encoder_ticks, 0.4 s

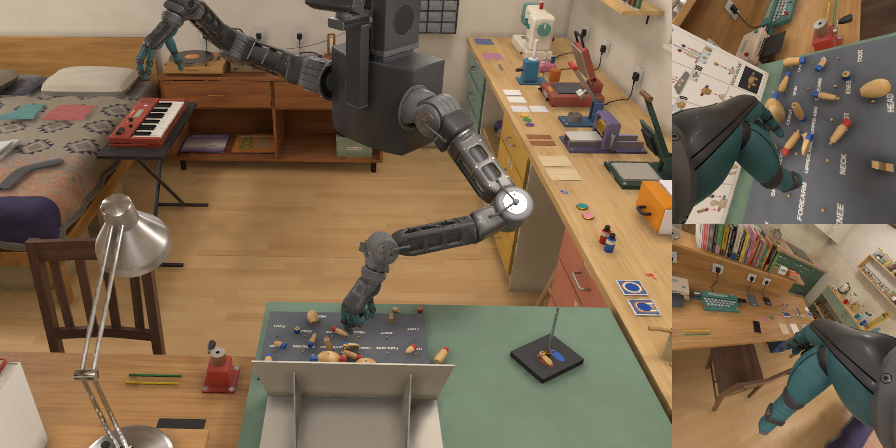R joints 107 79 -67 103 -93 95 -157, 478 -435 609, 0 0 -100, 100 0 0, 96, tips 15 -12 123, 21 106 124, 4 106 125, -13 107 122. L joints -2 60 -22 114 38 -63 30, 433 348 100, -20 7 -98, -97 9 20, 39, tips 15 -10 124, 15 -84 125, 6 -44 74, -10 -40 66. Torso joints 760. Base. Camera 1362 1228 1186, -59 -62 -52, -72 69 0
3266,2943,1291,3220,992,3125,267,96,15,-12,123,21,106,124,4,106,125,-13,107,122,2029,2726,1803,3349,2481,1334,2385,39,15,-10,124,15,-84,125,6,-44,74,-10,-40,66,760,0,0,2048

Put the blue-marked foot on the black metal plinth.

3267,2943,1291,3220,992,3125,267,96,15,-12,123,21,106,124,4,106,125,-13,107,122,2051,2745,1773,3264,2683,1487,2103,38,15,-10,124,15,-83,126,6,-43,74,-10,-40,66,760,0,0,2048
